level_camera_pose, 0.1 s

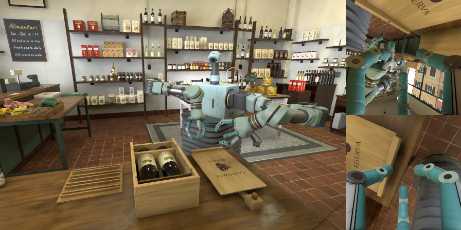R 132 374 914, 3 94 -33, -7 33 94, 42, tips 0 -29 147, 25 15 147, -25 14 146. L 221 309 766, -62 57 53, -18 56 -81, 50, tips 0 33 146, 29 -16 147, -28 -16 147. Base. Camera 1282, 0 27 96, 100 0 0
R533594478503594467493533594042t500500500i500500500m500500500 L555577442438557553482556419050t500500500i500500500m500500500 B500500500

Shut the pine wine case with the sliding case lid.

R543596472509592461480540590041
